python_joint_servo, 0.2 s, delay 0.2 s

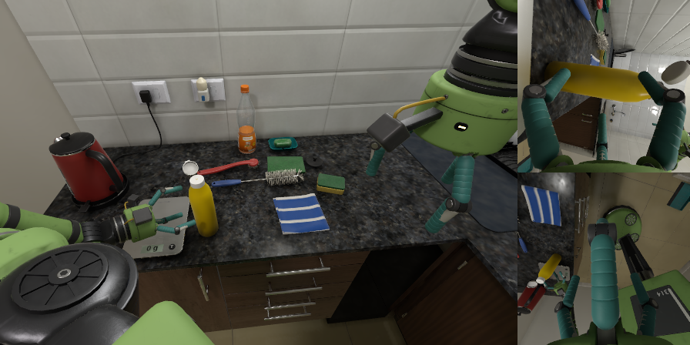R joints 125 9 -92 83 -56 97 -105, 411 30 1216, 0 0 -100, 0 -100 0, 102. L joints 71 112 -135 105 55 51 -50, 316 474 939, 95 -25 -21, 30 44 85, 102. Torso joints 766. Camera 115 53 1442, 58 47 -66, 63 -78 0
right.servo_j([2.175, 0.150, -1.611, 1.441, -0.983, 1.693, -1.825])
right.gripper.move(0.102)
left.servo_j([1.238, 1.953, -2.350, 1.838, 0.964, 0.894, -0.873])
left.gripper.move(0.102)
torso.move(0.766)

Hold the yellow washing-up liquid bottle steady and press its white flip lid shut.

right.servo_j([2.174, 0.151, -1.608, 1.443, -0.984, 1.695, -1.822])
left.servo_j([1.158, 1.773, -2.259, 1.822, 1.186, 0.863, -1.005])
